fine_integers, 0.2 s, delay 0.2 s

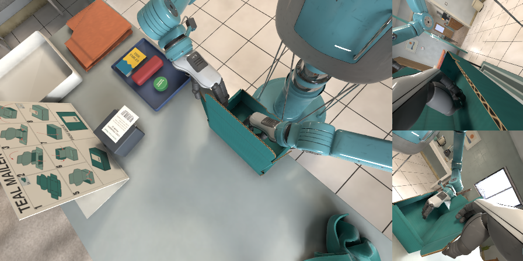R 490 -98 993, 23 23 -94, -10 97 22, 66, tips 14 6 125, 21 87 125, 4 86 125. L 439 13 819, 35 -16 -92, 9 99 -14, 0, tips 12 -40 122, 22 -46 124, 4 -51 125. Base. Camera 621 91 1463, -10 -32 -94, -71 69 -15
49025,-9837,99276,-1079,28757,3342,6580,1407,585,12453,2089,8736,12488,409,8595,12505,43867,1261,81859,822,27651,-2167,0,1161,-3952,12207,2191,-4596,12367,381,-5123,12520,0,0,0

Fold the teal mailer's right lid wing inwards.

48302,-8809,99157,2311,28410,2926,6515,1570,718,12464,2092,8716,12489,372,8642,12514,43628,1872,80139,865,27816,-1829,0,1361,-4152,12207,2321,-5044,12582,383,-5091,12507,3,8,3
